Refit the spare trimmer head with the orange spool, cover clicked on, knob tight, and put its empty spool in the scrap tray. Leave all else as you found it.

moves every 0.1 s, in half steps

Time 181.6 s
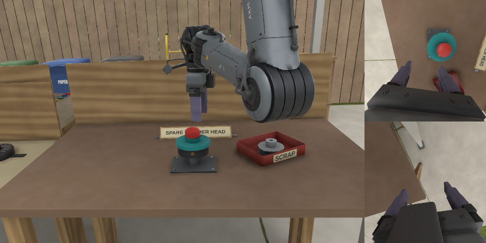C519 R661589429500600500597500474094e645533340 L509569453500600500530500595068e535531368

done
